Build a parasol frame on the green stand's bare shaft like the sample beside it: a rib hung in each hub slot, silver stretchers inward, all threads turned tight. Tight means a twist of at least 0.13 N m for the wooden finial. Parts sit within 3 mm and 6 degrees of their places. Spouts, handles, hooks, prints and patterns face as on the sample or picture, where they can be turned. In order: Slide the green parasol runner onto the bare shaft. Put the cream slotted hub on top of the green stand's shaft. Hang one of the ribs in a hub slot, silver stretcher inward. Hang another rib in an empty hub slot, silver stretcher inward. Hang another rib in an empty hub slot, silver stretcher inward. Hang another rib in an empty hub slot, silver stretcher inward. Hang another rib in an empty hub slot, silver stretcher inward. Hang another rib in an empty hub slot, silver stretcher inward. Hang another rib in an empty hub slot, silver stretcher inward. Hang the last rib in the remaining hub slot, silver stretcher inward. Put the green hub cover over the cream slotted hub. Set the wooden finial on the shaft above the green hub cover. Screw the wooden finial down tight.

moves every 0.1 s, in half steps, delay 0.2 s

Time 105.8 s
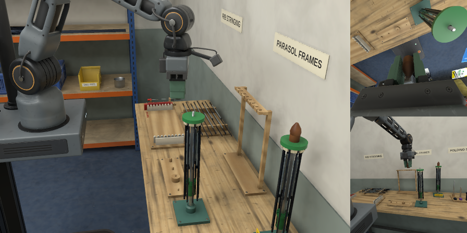C524 R504581467502600500491500400022e426506494

R503502441
R502502470
hold
R500500500
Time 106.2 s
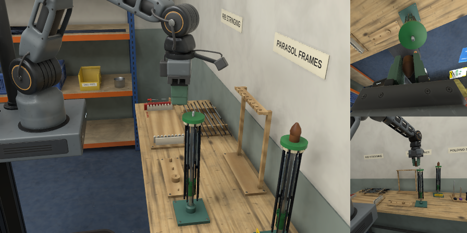C524 R505580452501600500491500400022e430509487

hold
R502500499
R509500496
R519500493
R527502490
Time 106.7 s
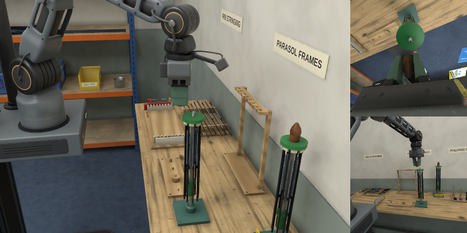C524 R505580452502600500491500400022e430509487

R527502490
R525502491
R519504493
R511508495
